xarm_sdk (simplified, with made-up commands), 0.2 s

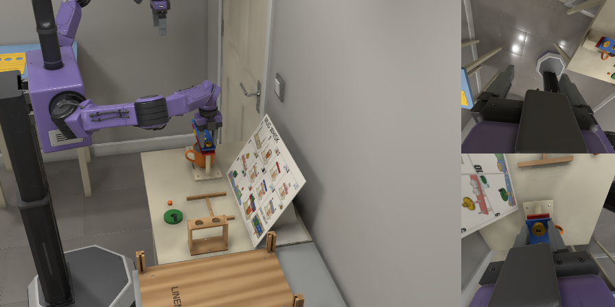R 543 -202 169, 0 0 -100, -100 3 0, 39. L 499 309 433, 0 0 -100, 0 -100 0, 94. Base. Camera 35 -1701 1227, 30 76 -57, 93 -35 3
right.set_servo_cartesian([542.7, -201.5, 168.5, -179.9, -0.1, -91.9])
right.set_gripper_position(353)
left.set_servo_cartesian([499.3, 309.1, 433.3, -180.0, 0.0, 0.0])
left.set_gripper_position(850)
base.move(0.0, 0.0, 0.0)

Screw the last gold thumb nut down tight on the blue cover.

right.set_servo_cartesian([542.3, -201.4, 168.0, -179.9, -0.1, -90.2])
left.set_servo_cartesian([499.3, 309.1, 433.1, -180.0, 0.0, 0.0])
